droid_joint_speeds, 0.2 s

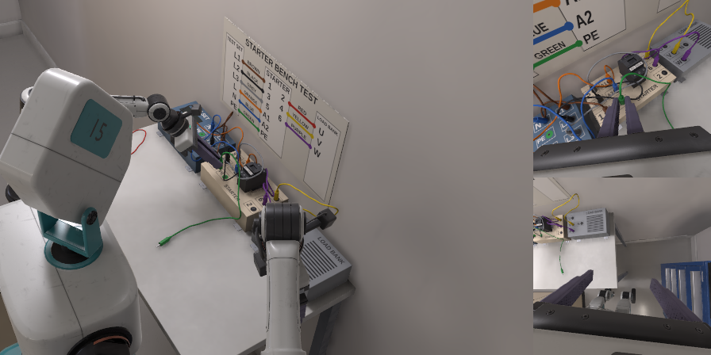R joints 134 55 -88 106 -58 103 -112, 384 -216 405, 22 17 -96, -13 -97 -20, 128. L joints 99 76 -109 91 102 -40 -15, 588 413 130, 59 -27 -76, -41 -91 0, 13. Torso joints 393. Base. Camera -58 -731 1309, 43 59 -68, 85 -51 10

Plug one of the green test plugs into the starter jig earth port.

[0.00, 0.00, 0.00, 0.00, 0.00, 0.00, 0.00, 0.00, -0.13, -0.04, -0.02, -0.05, 0.02, 0.14, -0.05, 1.00, 0.000, 0.000, 0.000, 0.00]
